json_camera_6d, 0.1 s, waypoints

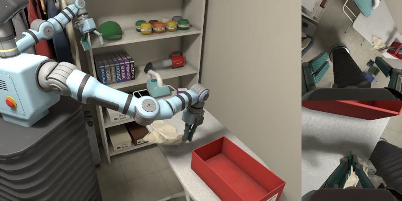R 163 161 1020, -12 83 55, -79 25 -55, 2. L -307 -294 1259, 31 90 30, 79 -7 -61, 120. Camera 1624, -3 -86 -52
{"right": {"position": [0.163, 0.161, 1.020], "rotation": [0.594, 0.503, -0.628, -0.795, 0.246, -0.555], "gripper": 0.002}, "left": {"position": [-0.307, -0.294, 1.259], "rotation": [0.526, -0.422, 0.738, 0.792, -0.073, -0.606], "gripper": 0.120}}

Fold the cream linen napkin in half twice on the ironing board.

{"right": {"position": [0.182, 0.156, 1.020], "rotation": [0.805, 0.386, -0.450, -0.586, 0.403, -0.703], "gripper": 0.002}, "left": {"position": [-0.307, -0.293, 1.259], "rotation": [0.525, -0.424, 0.738, 0.794, -0.067, -0.604], "gripper": 0.120}}
